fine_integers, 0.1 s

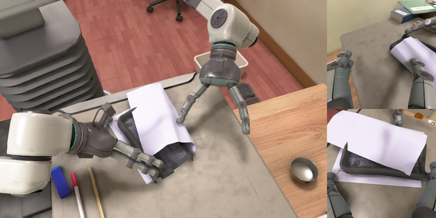R 553 123 45, 1 68 -73, 98 15 16, 126, tips 0 -102 125, 12 102 129, -12 103 129. L 631 291 86, 60 -60 -53, -74 -67 -8, 126, tips 0 75 145, 12 -74 147, -12 -74 147. Camera 875 51 571, -55 27 -79, 51 86 -7
55273,12256,4464,-16122,-19935,-8015,12610,0,-10208,12537,1151,10185,12900,-1152,10259,12871,63150,29106,8564,22586,-10629,13046,12610,0,7494,14525,1151,-7406,14654,-1151,-7399,14668

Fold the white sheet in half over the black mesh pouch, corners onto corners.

55319,12009,4197,-16423,-19872,-8174,12610,0,-10055,12651,1151,10216,12873,-1151,10176,12876,62908,28617,8647,22582,-10638,13040,12610,0,7554,14560,1152,-7410,14652,-1151,-7329,14724
